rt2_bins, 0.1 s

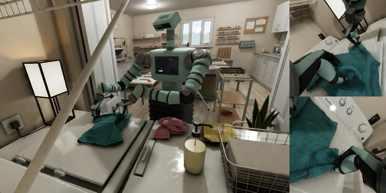R 519 -297 25, -1 0 -100, 100 4 -1, 0, tips 10 30 105, 18 38 104, 5 42 105. L 463 -144 58, 26 -27 -93, -88 34 -34, 40, tips 13 -13 104, 18 -66 105, 3 -66 105. Base. Camera 1013 470 470, -76 -55 -35, -57 82 -6

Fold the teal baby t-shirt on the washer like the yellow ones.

0 128 128 128 128 128 128 255 128 128 128 128 128 128 128 128 128 128 128 128 128 128 128 127 128 128 128 128 128 128 128 128 128 128 128 128
